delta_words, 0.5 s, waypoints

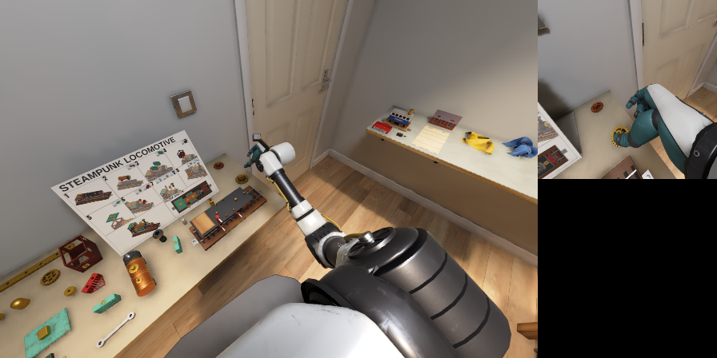R -91 539 598, -70 71 7, 9 0 100, 38, tips 15 8 125, 15 80 126, 6 44 74, -10 40 66, -21 39 60. Base. Head -34 48. Camera 677, 0 75 67, 100 0 0

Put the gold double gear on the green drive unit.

R left 2 down 31 tipaway 0 close 22t500515500i500485499m500500501r500500500l500501499 B500500500
